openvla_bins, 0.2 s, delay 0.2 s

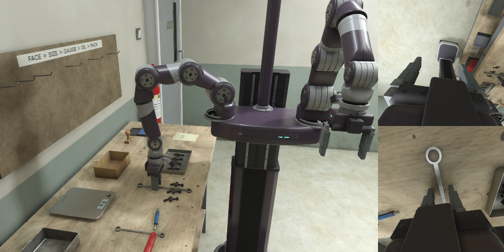R -148 269 1227, 0 92 39, 19 -38 91, 37. L 438 75 768, 0 92 39, -98 -7 17, 94. Camera 743, 0 -92 -39

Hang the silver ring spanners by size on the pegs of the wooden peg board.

128 131 129 128 128 128 100 128 128 128 128 128 128 255
